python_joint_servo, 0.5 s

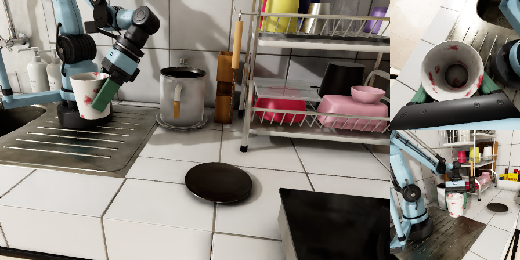R joints -25 -10 131 -31 110 -60, 200 -23 121, -11 -59 -80, -98 19 0, 76. Camera 800 -201 317, -71 56 -42, 61 79 3
arm.servo_j([-0.430, -0.169, 2.286, -0.548, 1.928, -1.052])
arm.gripper.move(0.076)

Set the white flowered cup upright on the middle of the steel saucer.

arm.servo_j([-0.462, -0.128, 2.292, -0.580, 1.871, -1.147])
arm.gripper.move(0.070)
